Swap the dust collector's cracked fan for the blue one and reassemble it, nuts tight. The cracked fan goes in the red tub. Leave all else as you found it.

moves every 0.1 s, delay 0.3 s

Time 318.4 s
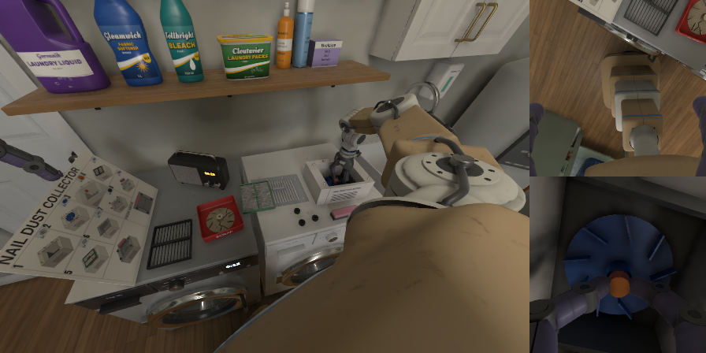C544 R584645395500600500541500409012t500486645i500515646e578547346 L416539280500600500571500571126t500575646i500426647e437477217 E455544

Rt500501500i500499500
Rt500498500i500502500
R500497498t500496500i500504500
Rt500493500i500506500
Rt500492500i500507500
Ri500505500
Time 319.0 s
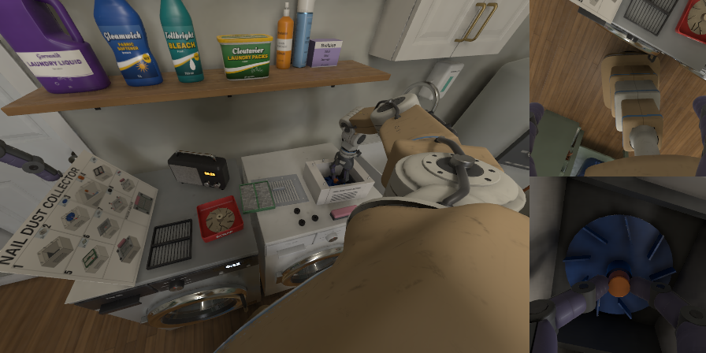C544 R584645395500600500541500409016t500484646i500517646e579547346 L416539280500600500571500571126t500575646i500426647e437477217 E455544

Ri500502500
hold
hold
R500491497
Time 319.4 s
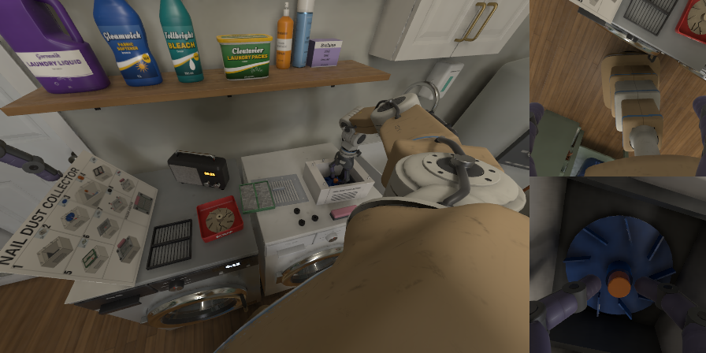C544 R584645395500600500540500409031t500476645i500524646e579547346 L416539280500600500571500571126t500575646i500426647e437477217 E455544

R499481497
R498472497
R498468497
R498466497
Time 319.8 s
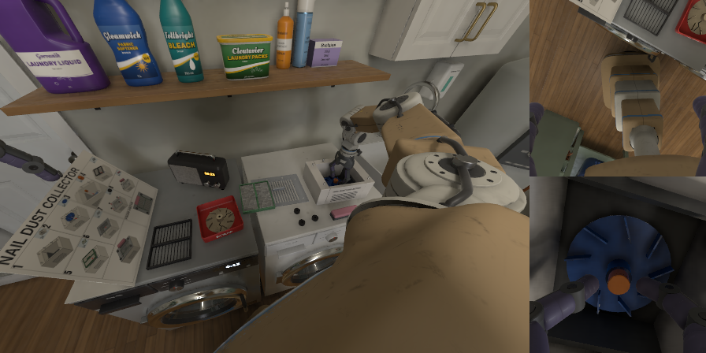C544 R584643395500600501540501409032t500475645i500524646e579546345 L416539280500600500571500571126t500575646i500426647e437477217 E455544

R498466497
R498468497
R498471497
R498478497
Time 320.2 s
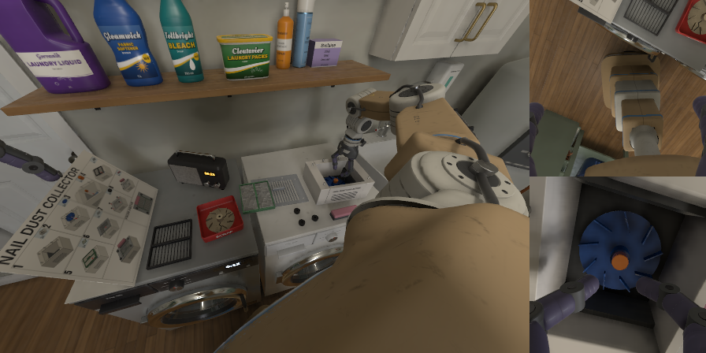C544 R583630395500600501541501409032t500475645i500524646e583540344 L415539280500600500571500571126t500575646i500426647e437477217 E455544

R499489497
hold
hold
hold
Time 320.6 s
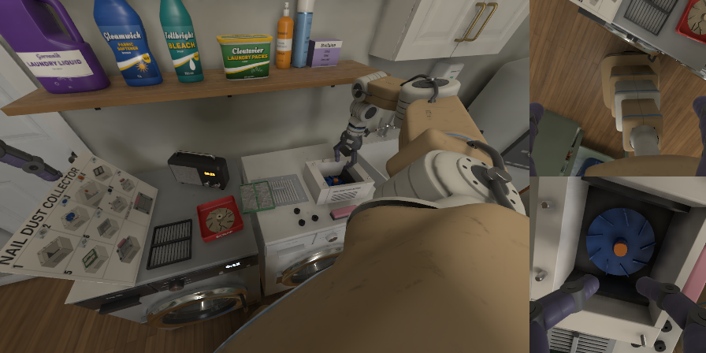C544 R583620395500600501541501409032t500475645i500524646e585537343 L415539280500600500571500571126t500575646i500426647e437477217 E455544

hold
hold
R499497496
hold
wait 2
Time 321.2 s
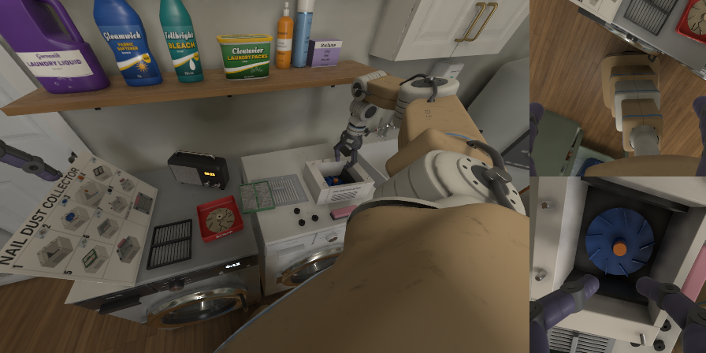C544 R583620395500600500541500409032t500475645i500524646e584537343 L415539280500600500571500571126t500575646i500426647e437477217 E455544

B502504501
B507514504
B514527508
B521539512
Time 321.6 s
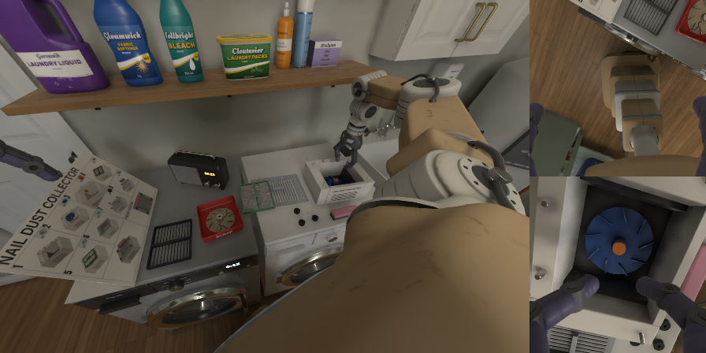C544 R583619395500600500541500409032t500475645i500524646e585537343 L415539280500600500571500571126t500575646i500426647e437477217 E455544

R495496496 B524545514
B524545514
B520539512
B515530509
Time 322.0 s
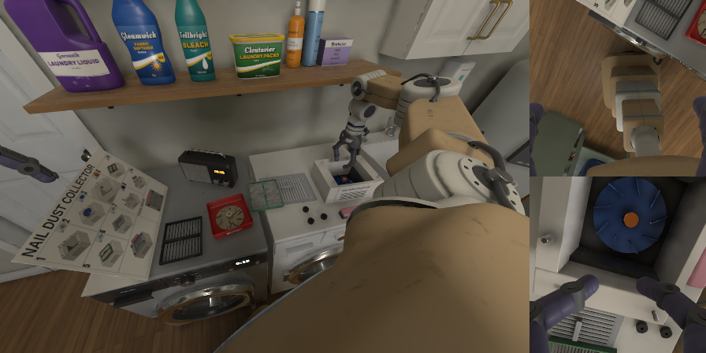C544 R581619395500600501541501409032t500475645i500524646e583536342 L414539279500600500571500571126t500575646i500426647e434477216 E455544

B509516505
hold
hold
hold
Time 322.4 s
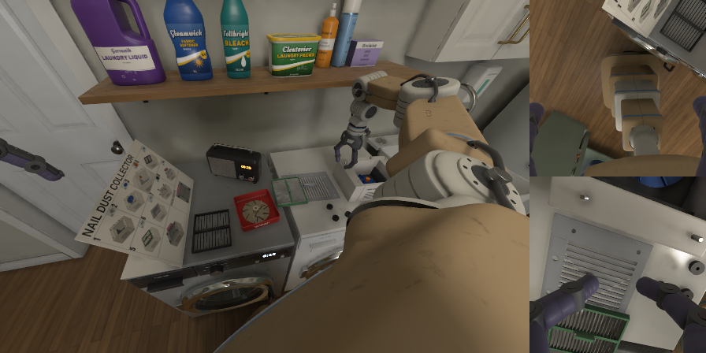C544 R584619395500600500540500409032t500475645i500524646e587537343 L417539280500600500571500571126t500575646i500426647e439477217 E455544

hold
hold
hold
hold
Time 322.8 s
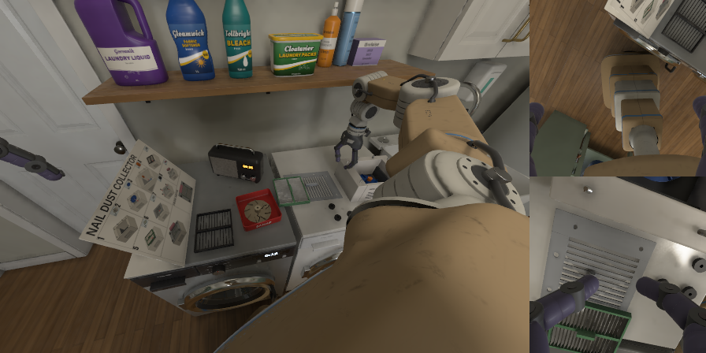C544 R583620395500600500540500409032t500475645i500524646e584537343 L416539280500600500571501571126t500575646i500426647e437477217 E455544

hold
hold
R486500492500501500500t500501500i500498500
R471502485500502500500t500503500i500496500
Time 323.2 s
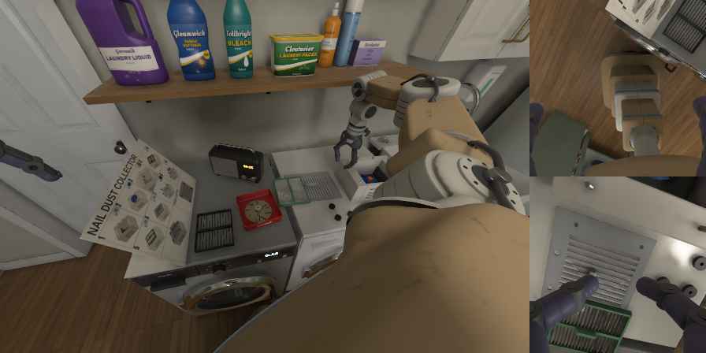C544 R583619395500600501541500409032t500475645i500524646e585537343 L416539280500600500571500571126t500575646i500426647e437477217 E455544

R459504479500502500500t500503501
R451507476500503500500t500499500i500499500
R448509475500503501500t500508498i500488496
R448509476499503501500t500501500i500499500
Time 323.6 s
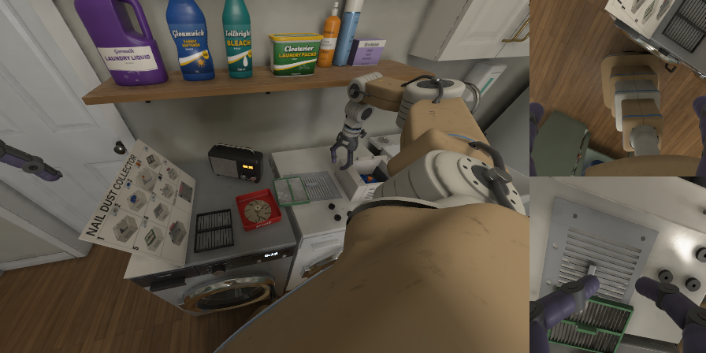C544 R577621392500600500539500408030t500476645i500523646e587537342 L415539280500600500571500571126t500575646i500426647e437477217 E455544

R447510475499503501500t500512497i500484495
R447510475t500498501i500505502
R447510475500502501500e472498513
R447510475500503501500
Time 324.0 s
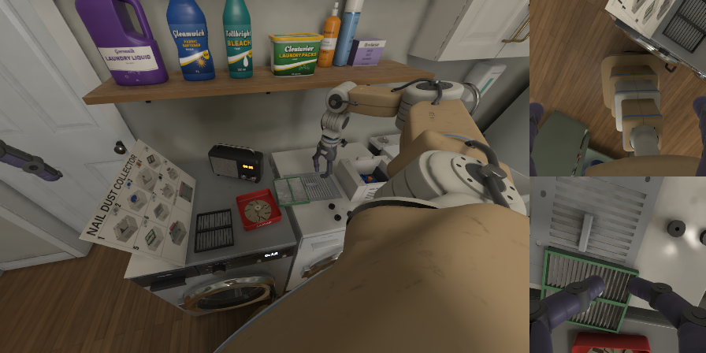C544 R555625383501600501535501406017t500482645i500515644e585538343 L415539280500600500571500571126t500575646i500426647e437477217 E455544

R447510475499503501500
R448510475499503501500
R447510475
R449510476500502500500
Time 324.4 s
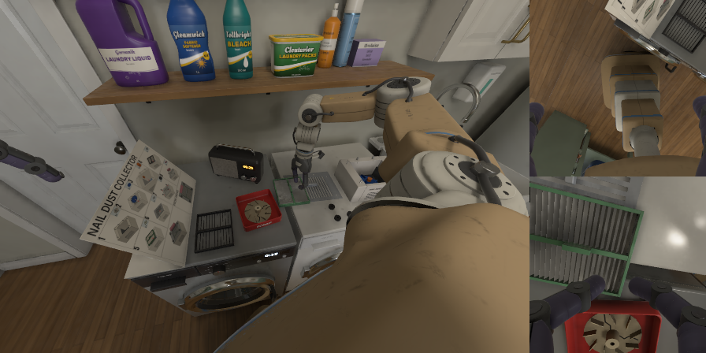C544 R532630373501600501532501405021t500480645i500518646e574538348 L416539280500600500571500571126t500575646i500426647e437477217 E455544

R447510475500503501500e448506505
R448510476500503501500
R448510476500502501500
R448510475500502500500
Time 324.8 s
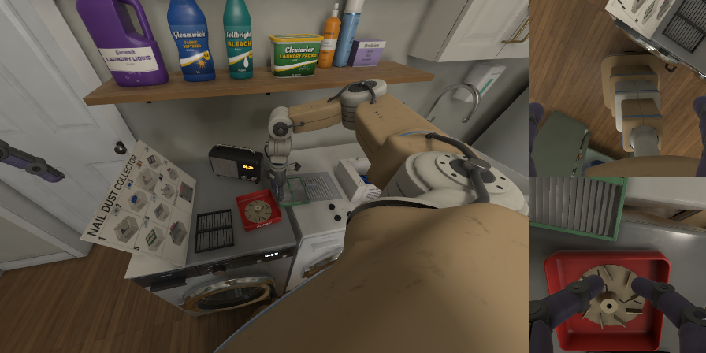C544 R510636363501600500528500404023t500480646i500520646e555541352 L416539280500600500571500571126t500575646i500426647e437477217 E455544

R449509476500502500500
R447510475500502501500
R449510476500502501500
R449509476500502501500
